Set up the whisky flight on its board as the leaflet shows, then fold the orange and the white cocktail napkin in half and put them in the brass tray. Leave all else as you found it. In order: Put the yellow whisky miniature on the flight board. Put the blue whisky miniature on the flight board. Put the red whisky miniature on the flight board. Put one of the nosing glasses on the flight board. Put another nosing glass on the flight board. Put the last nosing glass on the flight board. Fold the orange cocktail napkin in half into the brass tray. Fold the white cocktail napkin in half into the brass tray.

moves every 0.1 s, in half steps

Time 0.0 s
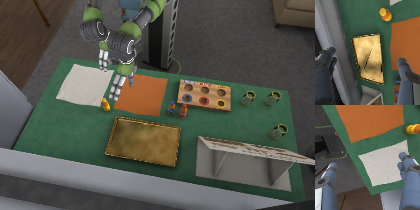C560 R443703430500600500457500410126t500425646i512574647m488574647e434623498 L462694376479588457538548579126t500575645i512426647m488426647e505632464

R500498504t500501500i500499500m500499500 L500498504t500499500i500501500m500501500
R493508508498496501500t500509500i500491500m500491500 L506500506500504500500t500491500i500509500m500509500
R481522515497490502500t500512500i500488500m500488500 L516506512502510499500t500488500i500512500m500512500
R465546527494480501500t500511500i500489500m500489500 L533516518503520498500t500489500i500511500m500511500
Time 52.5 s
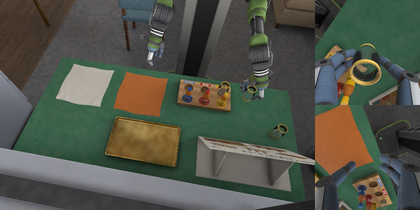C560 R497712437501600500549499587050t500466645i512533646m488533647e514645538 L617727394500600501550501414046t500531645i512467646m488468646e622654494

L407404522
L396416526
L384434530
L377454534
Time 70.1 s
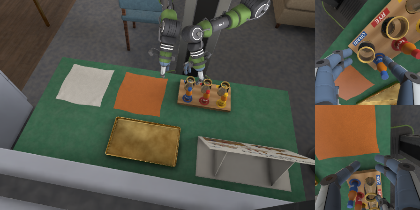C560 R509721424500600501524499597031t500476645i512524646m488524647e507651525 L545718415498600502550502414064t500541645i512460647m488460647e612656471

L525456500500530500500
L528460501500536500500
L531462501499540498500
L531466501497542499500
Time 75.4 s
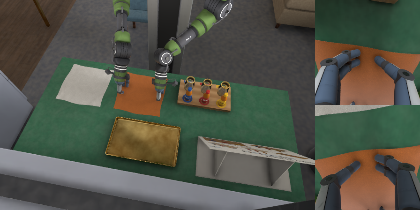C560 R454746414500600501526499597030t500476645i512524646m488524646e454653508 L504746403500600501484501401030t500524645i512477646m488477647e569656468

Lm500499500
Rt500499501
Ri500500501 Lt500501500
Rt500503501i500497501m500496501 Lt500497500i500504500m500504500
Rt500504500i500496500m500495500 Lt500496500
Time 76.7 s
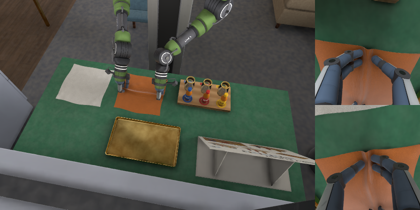C560 R455745414501600501526499597012t500486646i512515647m488516647e453653508 L503746404500600501484501401017t500517645i512482647m488482647e569656468

Rt500506500i500494500m500499500 Lt500495500i500505500m500500499
Rt500506499i500499499m500500499 Lt500495500i500502500
Rt500506499 Li500501500
Rt500506500 Lt500495500m500499501
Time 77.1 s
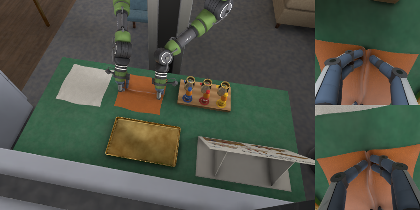C560 R454746414500600501526499597005t500493645i512514646m488515647e453653508 L503746404500600501485501401012t500512645i512482647m488483646e569656468

Lt500495500i500501500m500499501
Rt500504500i500501500 Li500501500
Rt500503498i500497499m500496499 Lt500495500i500501500m500499500
Rt500507496i500492498m500492498 Lt500495500i500501500
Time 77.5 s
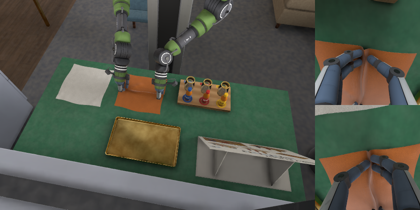C560 R454746413500600501526499597000t500497645i512514646m488516646e453653508 L503746403500600501485501401009t500507645i512481647m488482647e569656468

Rt500511494i500489497m500489497 Lt500495500
Lt500495500
Lt500496498i500504499m500504499
Lt500493496i500509498m500508498
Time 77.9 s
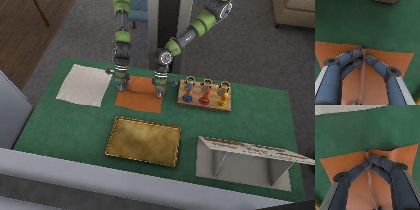C560 R454746414501600501526499597000t500498644i512512646m488512646e453653508 L503746403500600501485501401003t500502645i512481646m488482646e569656468

Lt500490494i500512497m500511497
R498504501 L502504499
R498500501 L501500497
R498494501 L501494497
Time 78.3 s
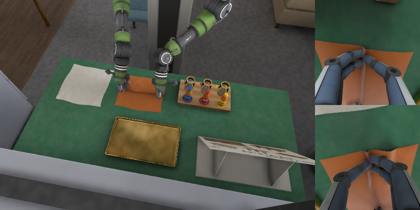C560 R454746414501600501526499597000t500498644i512512646m488512646e453653508 L503746404500600501485501401000t500500644i512484646m488485646e569656468

R498486501 L502486499
R498476501m500492497 L503476501
R499468503 L504468503
R497470504 L505468502m500508497
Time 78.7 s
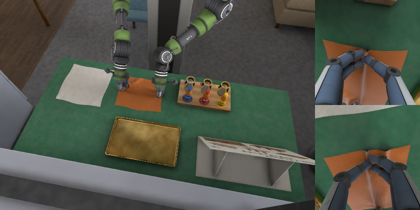C560 R454743414501600501526499597000t500499644i512511646m488512646e453653510 L504743403500600501485501401000t500499643i512486646m488487645e570656469

R496474505 L507474501t500492496
R497484502 L505484502
hold
R498498501
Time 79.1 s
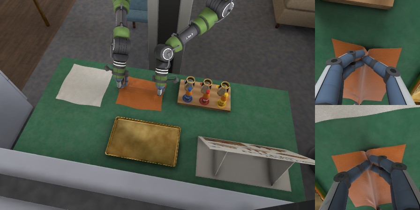C560 R454739414501600501526499597000t500499644i512511646m488512646e454653511 L504739403500600501485501401000t500499643i512487646m488487645e571656470

hold
hold
R499478503 L503480501
R501456502 L501456502
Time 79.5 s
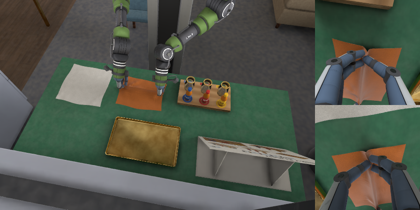C560 R454738414501600501526498597000t500499644i512511646m488512646e454653511 L504738403500600501485501401000t500499643i512487646m488487645e572656471

R503430501 L500430500
R503418501 L501420502
R503420501 L500422500
R503432498498500501500 L499432498
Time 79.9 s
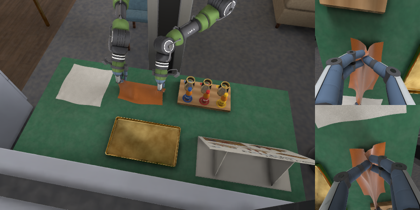C560 R454726414501600501526499597000t500499644i512511646m488512646e453652514 L504726403500600501485501401000t500499643i512487646m488487645e574656472

R503444489 L497444490498500501500
R503452477497500502500 L497452479497500502500
R503456452495500503500 L501456456494500501500
R504456429492500502500i500491497 L501456433491500500500
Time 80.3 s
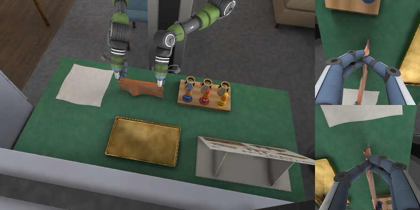C560 R455718411500600500526500597000t500499644i512511646m488511646e453652513 L503718401499600500485500401000t500499643i512487646m488487645e573656472

R504458404490500503500 L504460408491500500500
R505462390490500503500 L503462391489500501500
R503466379490498503500 L504466381489498501500
R504470376492498502500 L505470378489498501500
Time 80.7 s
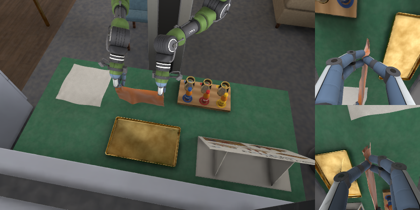C560 R455710392498600494525507597000t500499644i512511646m488511646e454655498 L504710382499600494485494401000t500499643i512487646m488487645e566656466

R503474375491498500500 L504474376489498501500
R505478374489498501500 L504480376489498501500
R505484374489498501500 L504484376489498501500
R505486374490498503500 L505488378489498501500
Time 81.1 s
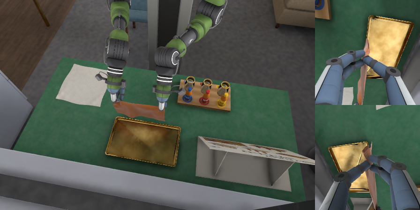C560 R456707372497599489524511596000t500499644i512511646m488511646e455656479 L504707362498599489486489402000t500499643i512487646m488487645e557656455

R505490374490500503500 L505490378489500501500
R505496374489500504500 L506496375489500501500
R506504375488500502500 L506504375489498501500
R504512376489498501500 L505512378489498501500
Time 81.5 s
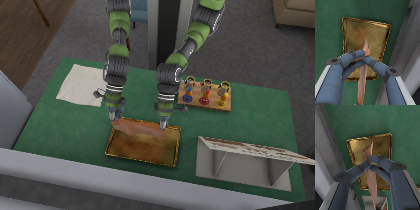C560 R456706346495598483523518596000t500499644i512511646m488511645e457653459 L505706337497598483487482402000t500499643i512487646m488487645e550652440

R504518383489498501500 L505518385489498501500
R502524393489498501500 L503524395489500501500
R503522418 L503522418
R502518442494500501500 L503518443494500501500
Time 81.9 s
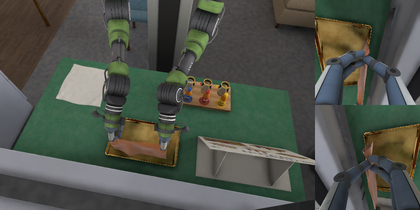C560 R457710327495597478522523595000t500499644i512511646m488511646e458646442 L506710318497597478487477403000t500499643i512487646m488487645e546646426

R501508469 L502508471
L501502490
hold
hold
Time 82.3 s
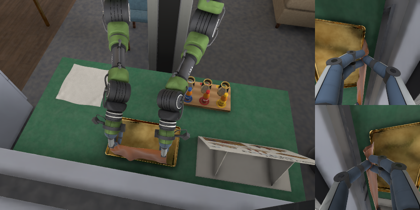C560 R457711322494597477522524594000t500499644i512511646m488511646e458644437 L506711314496597476488476404000t500499643i512487646m488487645e545644422

hold
hold
hold
hold
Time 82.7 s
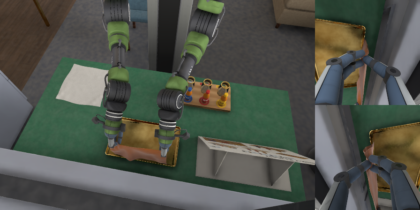C560 R457711322494597476522524594000t500499644i512511646m488511646e458644437 L506711314496597476488476404000t500499643i512487646m488487645e545644422

hold
hold
hold
R500520504498500501500 L498518505497500499500
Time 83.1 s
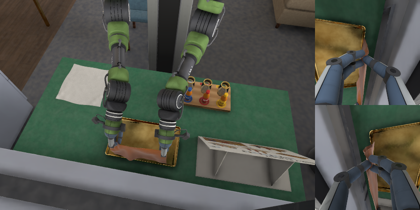C560 R457711322494597476522524594000t500499644i512511646m488511646e458644437 L506711314496597476488476404000t500499643i512487646m488487645e545644422

R500540512494500501500 L500540512493500499500
R501556531490500503500 L501556531489500501500
R506558552488498502500 L506558552488500502500
R510554572486498503500 L510552572487500501500
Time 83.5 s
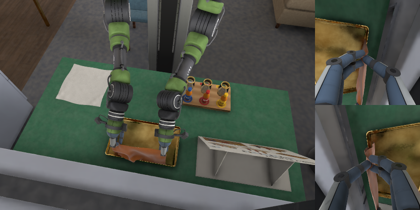C560 R457719326493596472522529593000t500499644i512511646m488511645e458646442 L506720317496596471488471405000t500499643i512487646m488487645e546646426

R513548580485500502500 L514548579487500501500
R514548579486500503500 L514546579487500501500
R512550571488500502500 L513550573488500502500
R511554565490500503500 L513554564489500501500
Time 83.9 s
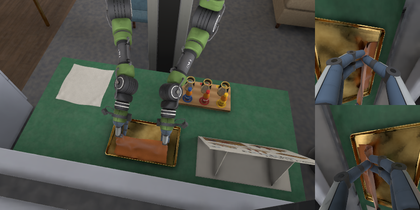C560 R460728339492593464521537591000t500499644i512511646m488511646e458652455 L508728331496593464488464408000t500499643i512487646m488487645e550652439

R510554559492500502500 L512556558491500500500
R512554558492500502500 L509554557491500500500
R511552556492500502500 L509552557492500502500
R509548552494500501500 L509546552492500502500
